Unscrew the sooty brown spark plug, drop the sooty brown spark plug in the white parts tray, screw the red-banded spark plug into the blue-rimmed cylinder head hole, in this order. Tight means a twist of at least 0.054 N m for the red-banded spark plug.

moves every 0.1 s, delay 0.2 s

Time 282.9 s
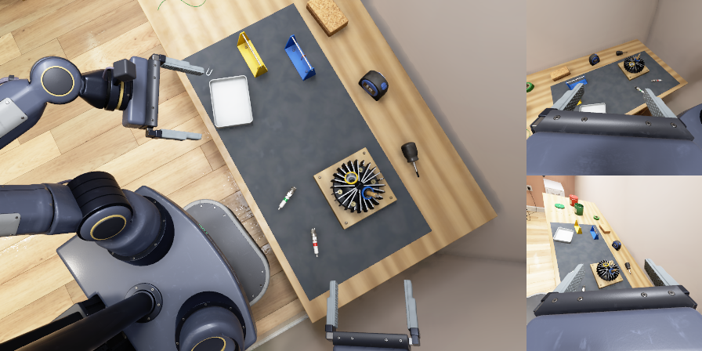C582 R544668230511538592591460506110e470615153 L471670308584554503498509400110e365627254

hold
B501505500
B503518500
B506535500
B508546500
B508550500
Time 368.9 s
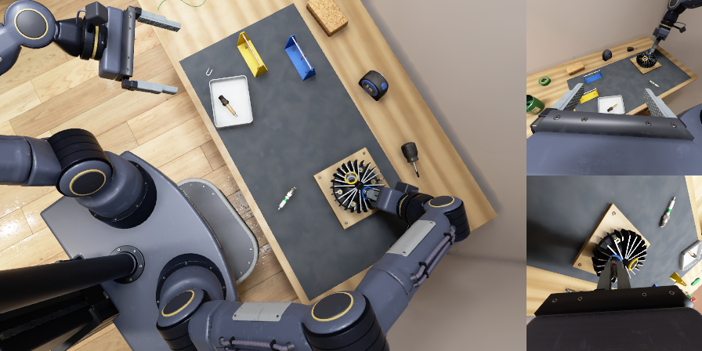C582 R564728273470591528415461535009e527636216 L459670330584554503498509400110e353627276

R500500500480558518500
R500500500480557518500
R500500500481557518500
R500500500480559518500
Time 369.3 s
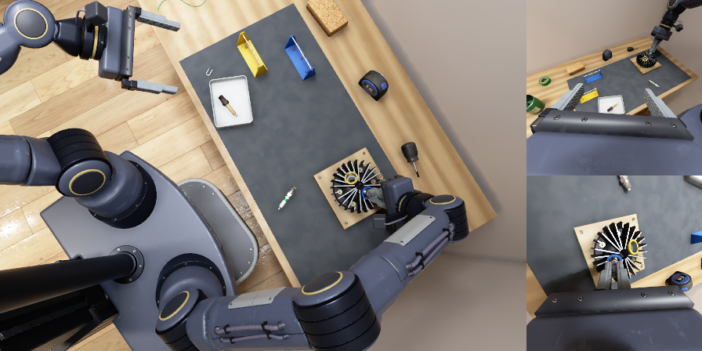C582 R564728273470591528479465591009e524634223 L459670330584554503498509400110e353627276

R500500500480559518500
R500500499481557517500
R500500499481557517500
R500500499480558517500
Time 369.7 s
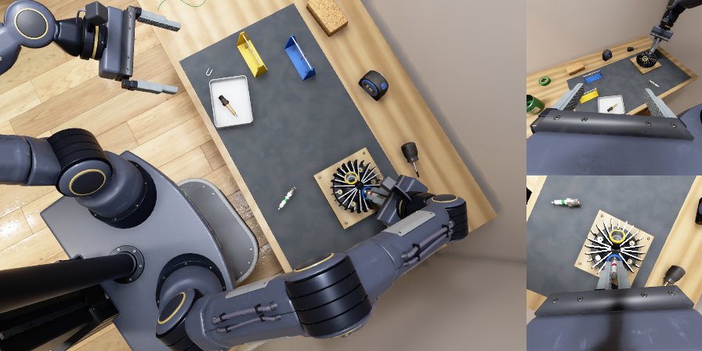C582 R564728273470591528552492585009e521634230 L459670330584554503498509400110e353627276

R500500499480558517500e492504521
R500500499480558517500
R499500499480558518500
R499500499481557517500
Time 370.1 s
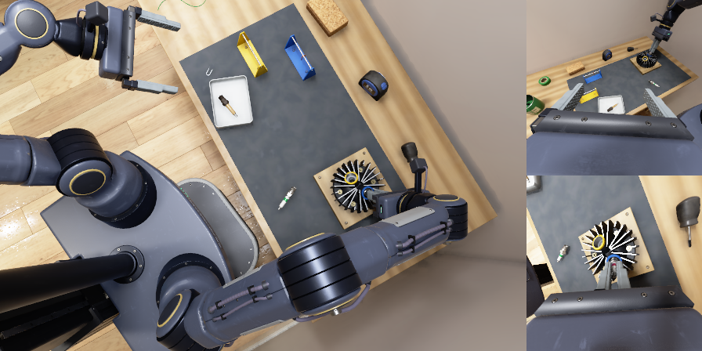C582 R564728273470591528595529507009e518634236 L459670330584554503498509400110e353627276

R499500499480557517500
R499500499480557518500
R499500499482553516514
R499499499488535511510
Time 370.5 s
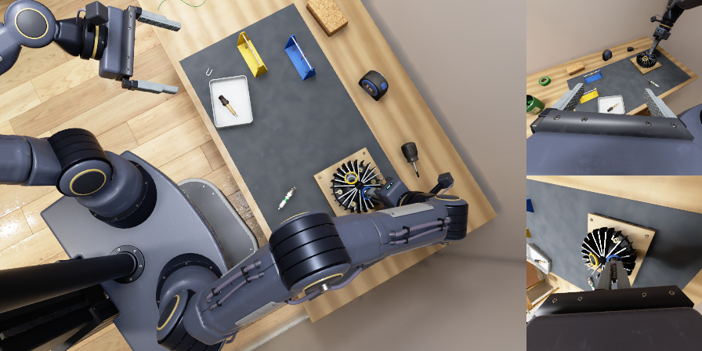C582 R564728273470591528558541429009e515636243 L459670330584554503498509400110e353627276

hold
R499499499499502501500
hold
R499500499
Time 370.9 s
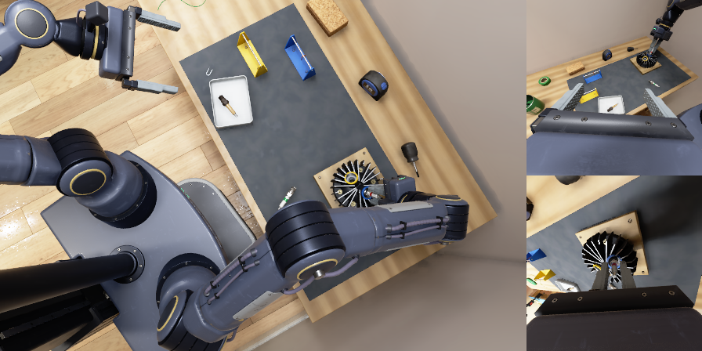C582 R564728273470591528519534408023e514637247 L459670330584554503498509400110e353627276

R499500499501496499500
R499500499507477493500e501499497
R500499500514456487500
R500499500519444483500
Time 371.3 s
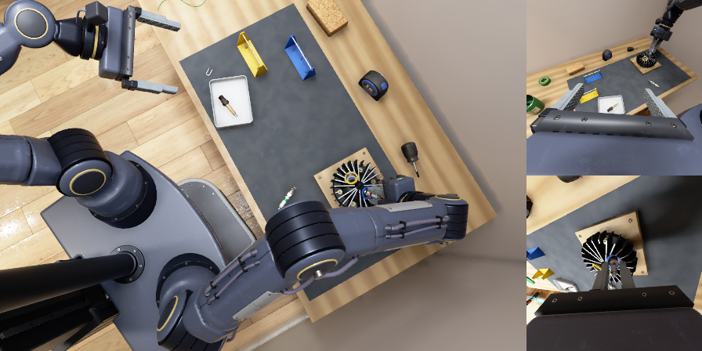C582 R564729273470591527524535409019e514637247 L459670330584554503498509400110e353627276

R500499499519443483500
R499500498519443483500
R499499499520442483500
R499499499520442483500
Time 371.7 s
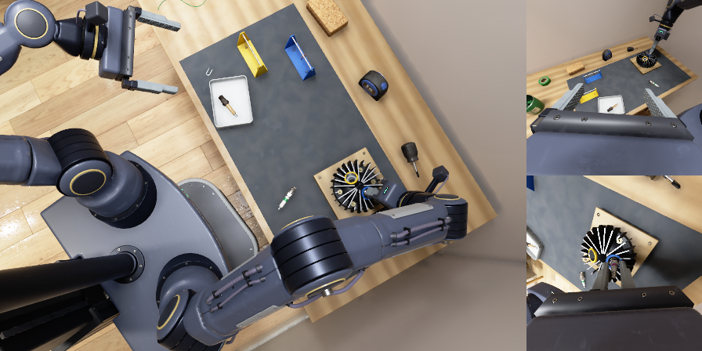C582 R564729273470591527585539464019e516636242 L459670330584554503497509400110e353627276

R499499500519442483500
R500499500519443482500e506498487
R500499499519441482500
R499499499519441483500
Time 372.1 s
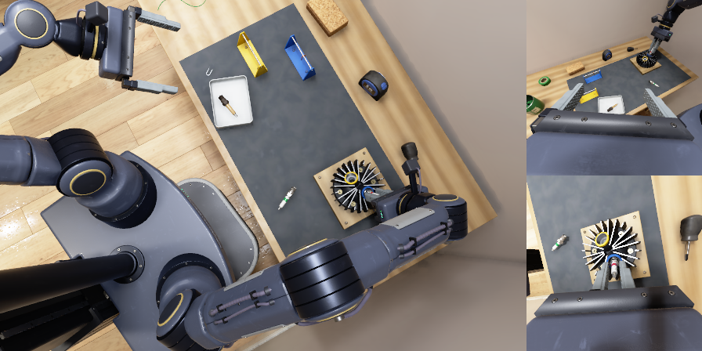C582 R564729273470591527587515547019e519634234 L459670330584554503497509400110e353627276

R499499499519442483500
R499500499520442483500
R499500499520442483500
R500499500519442482500
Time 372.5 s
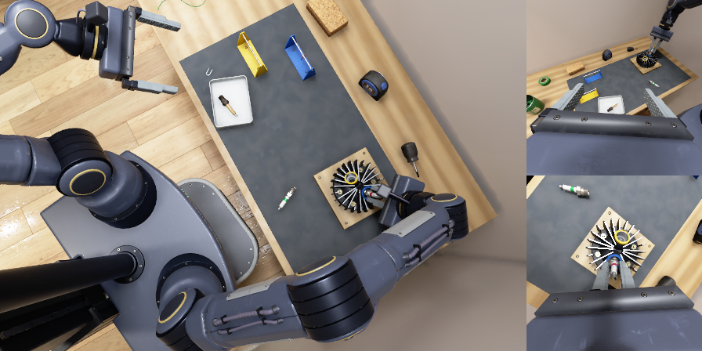C582 R564729273470591527534484593019e522634228 L459670330584554503497509400110e353627276

R500499500519443483500
R499499499519441483500
R500499499519442483500
R499499499520442482500
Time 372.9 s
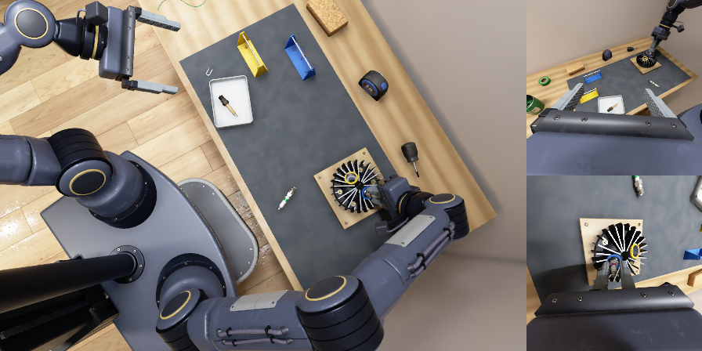C582 R564729273470591527443459571019e525635222 L459670330584554503497509400110e353627276

R499499499519443483500
R499499499519443483500e505504489
R499500500519442483500
R499500500519443483500
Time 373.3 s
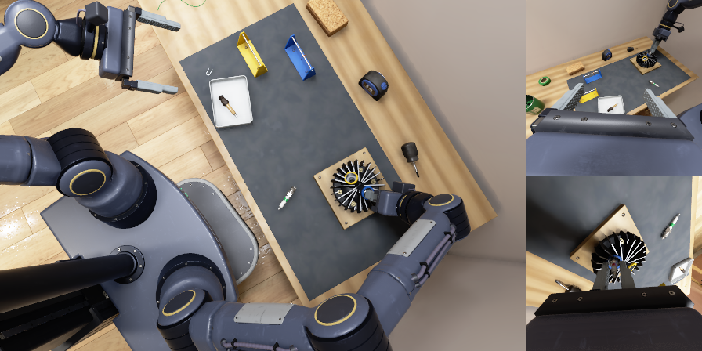C582 R564728273470591527405471493019e528636215 L459670330584554503497509400110e353627276

R499499500520442482500
R499499499519443483500
R499499499519443483500
R500499500519443483500
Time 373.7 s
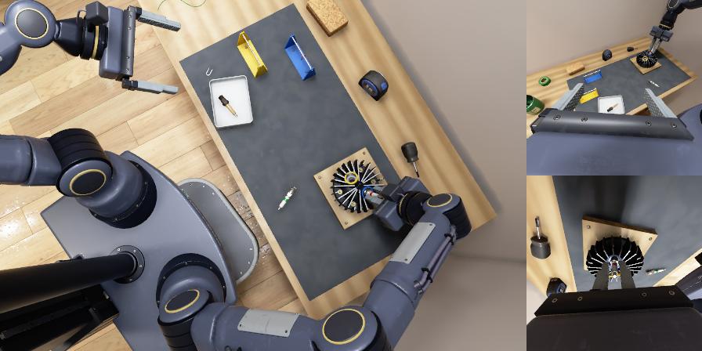C582 R564729273470591527440504420019e531639210 L459670330584554503497509400110e353627276

R499499499519445484481
R499500499512464489500
R499500499505486496500
R499499500501498499500
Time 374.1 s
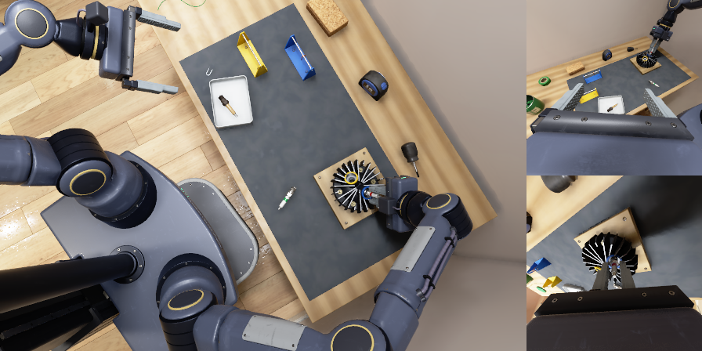C582 R564728273469591527515533407019e534642205 L459670330584554503497509400110e353627276

hold
hold
hold
hold
R499499499492523507500
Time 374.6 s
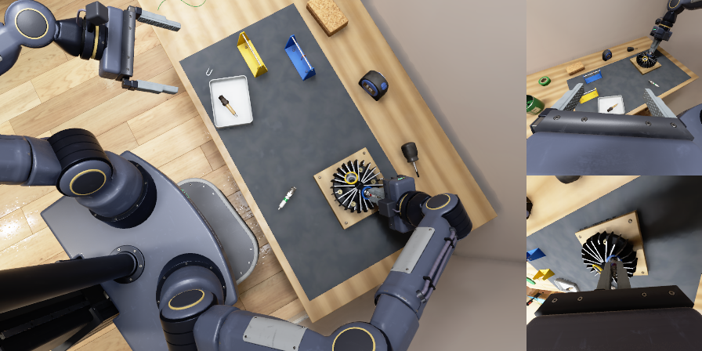C582 R564729273470591527520534408009e534643204 L459670330584554503498509400110e353627276

R499499499485546514500
R499499499481558517500
R499499499481556517500
R499499500481557517500
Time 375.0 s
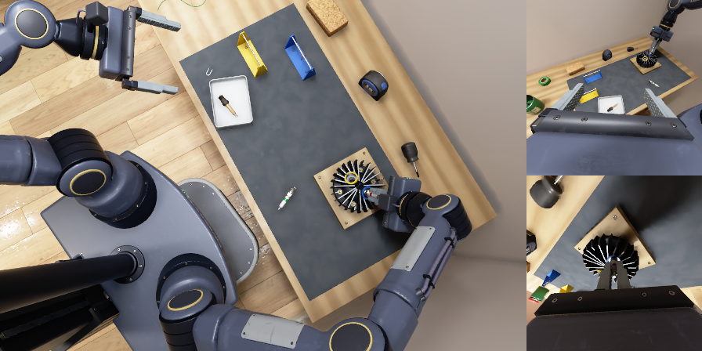C582 R564729273470591528477521405009e533642206 L459670330584554503498509400110e353627276

R499499500480558517500
R499499500480558518500
R499499500480558518500e491493518
R499499500480557517500
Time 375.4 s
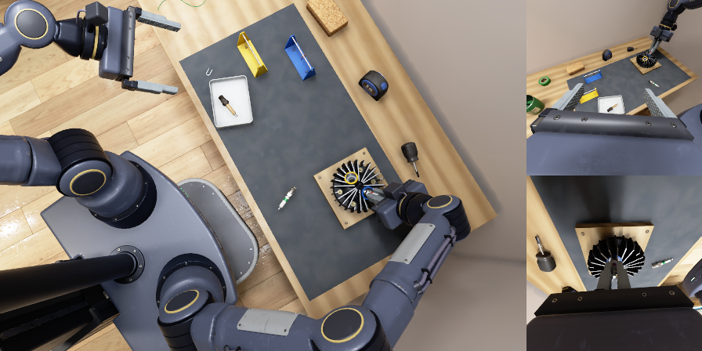C582 R564729273470591528413486452009e530638211 L459670330584554503498509400110e353627276

R499499500480558518500
R500499500480557518500
R500499500480558518500
R500499500480557518500
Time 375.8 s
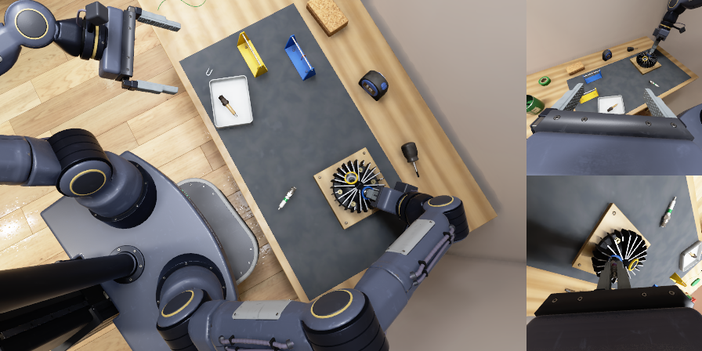C582 R564729273470591528415461535009e527636217 L459670330584554503497509400110e353627276

R500499500480557518500
R500499500480558518500
R500499499481557518500
R500499499481557517500
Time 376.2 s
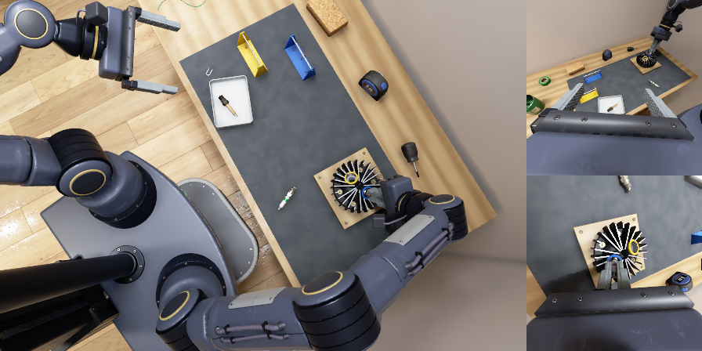C582 R564729273470591528481466592009e524634223 L459670330584554503498509400110e353627276

R500499499480558518500
R500499499481558518500
R500499499481557517500e492501520
R500499499480558517500
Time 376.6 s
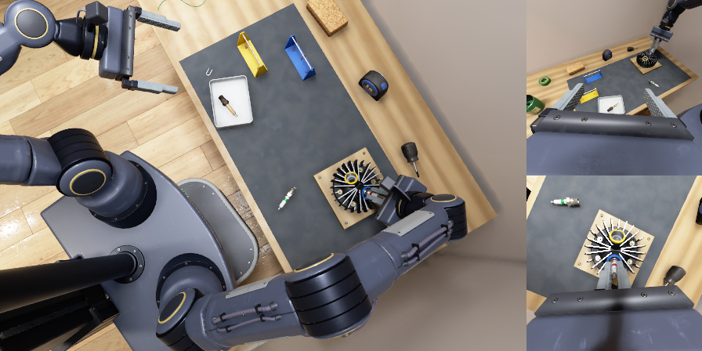C582 R564729273470591528560496580009e521634229 L459670330584554503498509400110e353627276

R500499499481557517500
R500499499481557517500
R500499499480558518500
R500499499480558518500
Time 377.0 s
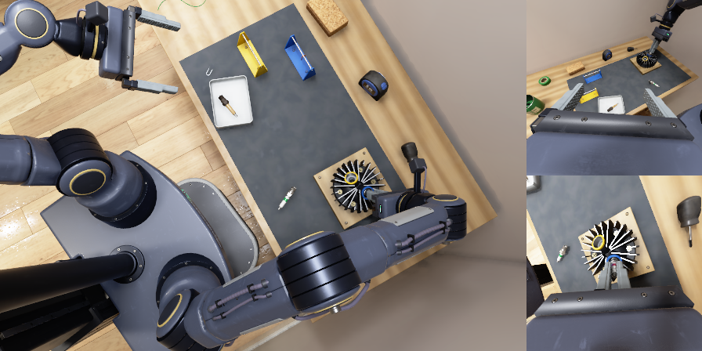C582 R564729273470591528595529508009e518634237 L459670330584554503498509400110e353627276

R499499499480559518500
R499499499480558517500
R499499499482553516515e493508519
R499499499488535511510
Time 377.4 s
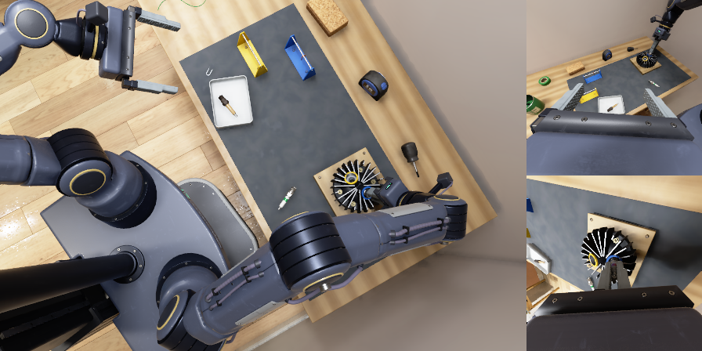C582 R564729273470591528558541430009e515636244 L459670330584554503498509400110e353627276

R499499499495513504500
hold
hold
hold
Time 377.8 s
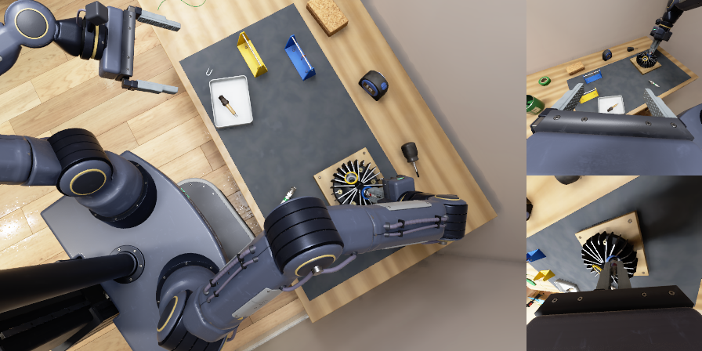C582 R564729273470591528519534408017e513638249 L459670330584554503497509400110e353627276

R499500499501496499500
R499499499507478494500
R500499499514457487500
R500499499518445484500
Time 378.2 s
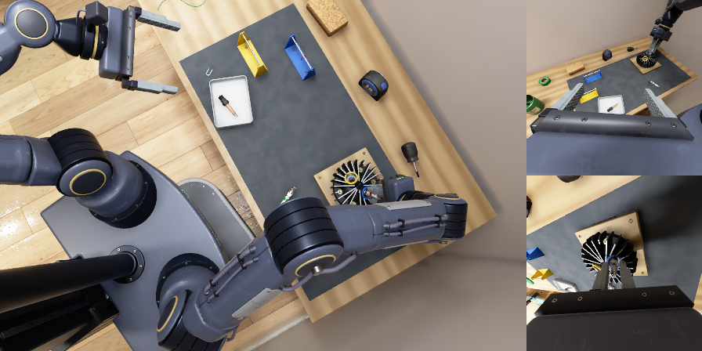C582 R564729273470591527525535410019e513638249 L459670330584554503498509400110e353627276

R499499499520441483500
R500499499520442483500
R500499499520442482500
R499499500519442482500
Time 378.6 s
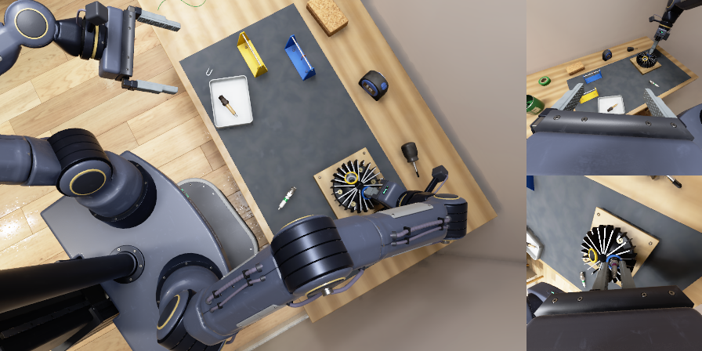C582 R564729273470591527585539464019e516636242 L459670330584554503497509400110e353627276

R499500499519443483500
R499499499519442483500e507499486
R500499499519442483500
R499499500519443483500
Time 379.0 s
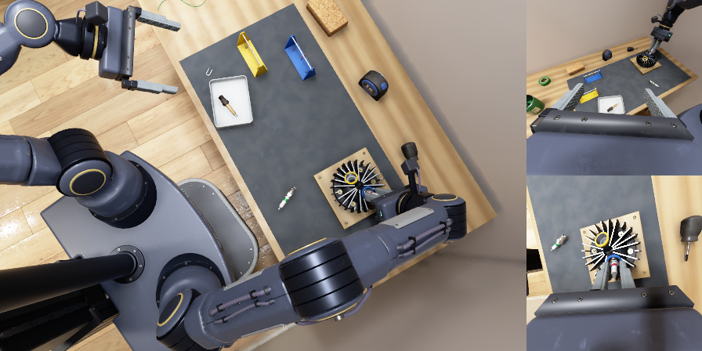C582 R564729273470591528587514547019e519634235 L459670330584554503497509400110e353627276

R500500499520441482500
R499500499520441482500
R499499499519442483500
R499499499518443483500
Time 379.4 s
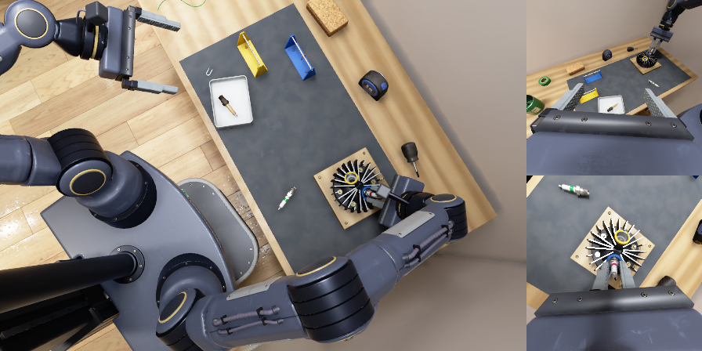C582 R564729273470591528534483593019e522634228 L459670330584554503497509400110e353627276

R499499500519441483500
R499499500519442483500
R500499499520442483500
R499499499520442482500e506503488
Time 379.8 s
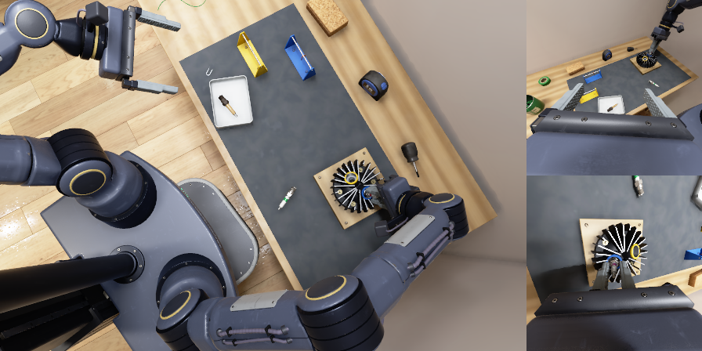C582 R564729273469591527442460571019e525635222 L459670330584554503497509400110e353627276

R499499499520442482500
R499499500519442482500
R500500499519442483500
R499499500519443483500
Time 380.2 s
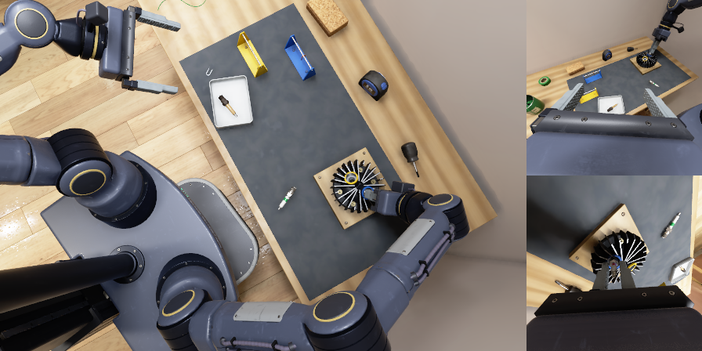C582 R564729273470591528405471493019e527636216 L459670330584554503497509400110e353627276

R499499499519442483500
R499499499519443483500
R500500499519443483500
R499499500520443483500
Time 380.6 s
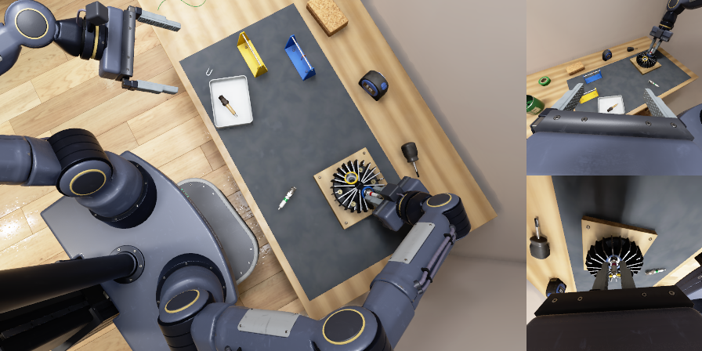C582 R564729273470591527439503420019e531639210 L459670330584554503497509400110e353627276

R499499500518446484481
R499499500512464489500
hold
R498499499501498499500
